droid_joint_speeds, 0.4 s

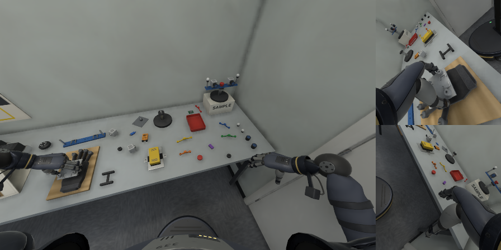R joints -22 38 26 127 72 -84 -41, 340 -330 142, 0 0 -100, 64 77 0, 96, tips 15 -12 123, 21 106 124, 4 106 125, -13 107 122, -28 104 102. L joints 46 80 -82 54 147 -69 -126, 378 596 70, 10 2 -99, -27 96 -1, 81, tips 15 1 124, 24 -95 125, 6 -95 125, -10 -43 56, -22 -42 51. Torso joints 799. Base. Head 0 48. Camera 128 0 689, 67 0 -74, 0 -100 0

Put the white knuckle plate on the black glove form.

[-0.01, 0.00, 0.01, 0.01, 0.00, 0.00, 0.00, 0.00, 0.000, 0.000, 0.000, 0.000, 0.000, 0.000, 0.000, 0.000, 0.000, 0.000, 0.000, 0.000, 0.000, 0.000, 0.000, -0.03, -0.01, 0.00, -0.01, 0.02, 0.01, -0.03, 0.32, 0.000, 0.000, 0.000, 0.000, 0.000, 0.000, 0.000, 0.000, 0.000, 0.000, 0.000, 0.000, 0.000, 0.000, 0.000, 0.000, 0.000, 0.000, 0.000, 0.00, 0.00]
